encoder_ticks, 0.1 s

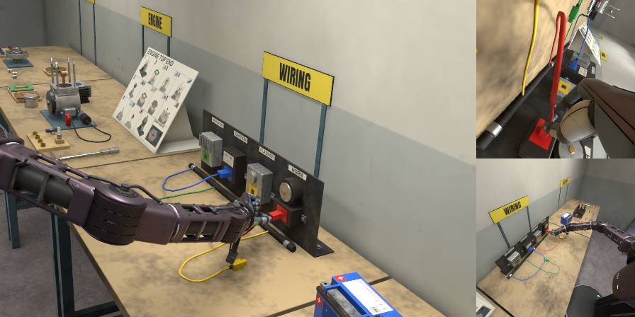R joints 71 54 -92 70 6 23 -7, 663 -251 858, 95 3 -31, -3 100 0, 0, tips 13 31 103, 14 45 104, 5 37 56, -8 34 51, -18 33 46. Torso joints 577. Base. Camera 4 -1223 1468, 47 80 -37, 87 -49 6
2857,2665,998,2848,2116,2305,1971,0,13,31,103,14,45,104,5,37,56,-8,34,51,-18,33,46,577,0,0,2048

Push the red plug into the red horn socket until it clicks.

2866,2640,992,2809,2113,2319,1980,0,13,34,103,15,41,104,5,37,55,-8,34,49,-18,33,44,577,0,0,2048
